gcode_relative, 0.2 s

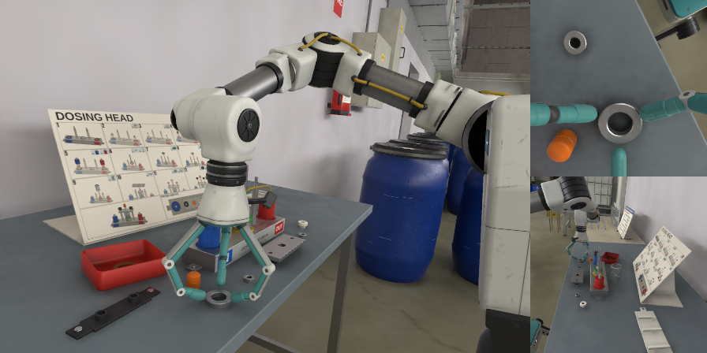R 417 162 -8, 0 0 -100, -53 85 0, 46, tips 0 -30 169, 25 14 169, -25 15 169. Base. Camera 113 584 308, 48 -85 -19, -86 -51 9

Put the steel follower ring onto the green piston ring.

G91 G1 X-0.5 Y-0.3 Z-6.8 A0.0 B0.0 C0.0 S43.6
M100 (thumb) 0.0 -1.9 -2.4
M100 (index) 2.8 1.9 -1.9
M100 (middle) -2.5 1.9 -2.0
